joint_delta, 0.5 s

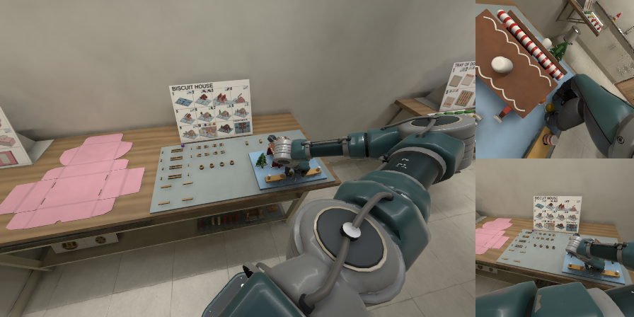R joints 81 101 -116 118 46 -85 138, 253 -531 42, 0 0 -100, -31 -95 0, 17, tips 15 24 125, 15 70 125, 6 43 73, -10 42 64, -22 40 57. Torso joints 710. Base. Head -43 49. Camera 108 -59 628, 48 -45 -75, -68 -73 0

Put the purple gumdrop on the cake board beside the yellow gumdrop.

R507527532528509469475507t500495500i500505500m500500501r500498502l501499503 E500500
